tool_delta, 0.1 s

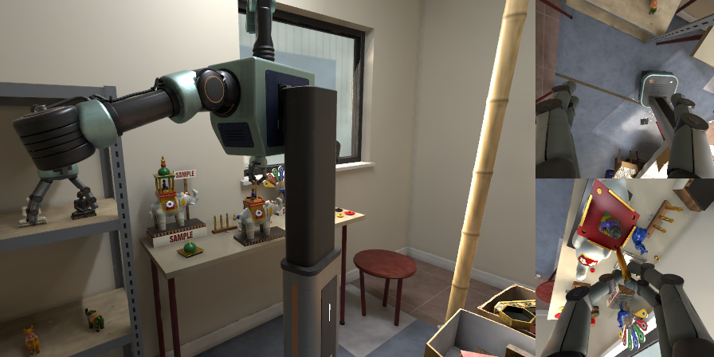R -61 268 1448, -11 94 33, -90 -24 36, 2, tips 0 -10 146, 12 11 147, -12 6 146. L -558 212 777, 0 100 1, 59 -1 81, 126, tips 0 75 145, 12 -74 147, -12 -74 147. Base. Camera 550, 0 17 98, 100 2 0

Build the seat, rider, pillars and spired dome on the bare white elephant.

R498498503500500500498t500504499i500494497m500500500 L500500500 B500500500
